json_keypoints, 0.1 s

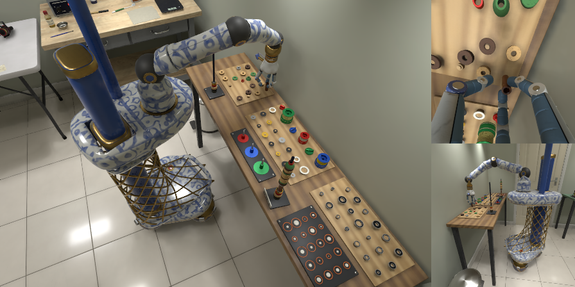R 617 -114 845, 0 1 -100, 84 -54 0, 25, tips 0 -28 146, 15 8 148, -14 7 148. Base. Camera -251 -774 1760, 37 46 -81, 77 -63 -1
{"arm": {"points": [616.8, -114.6, 964.6, 597.6, -101.8, 844.7, 635.6, -126.0, 844.5], "thumb": [0.0, -28.2, 146.4], "index": [15.5, 8.1, 148.3], "middle": [-14.2, 7.1, 147.7]}, "base": [0.0, 0.0, 0.000]}

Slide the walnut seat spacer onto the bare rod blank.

{"arm": {"points": [611.7, -110.4, 992.3, 598.7, -101.4, 872.4, 624.2, -118.0, 872.2], "thumb": [0.0, -27.9, 146.8], "index": [5.5, 9.1, 145.3], "middle": [-5.2, 6.1, 144.7]}}
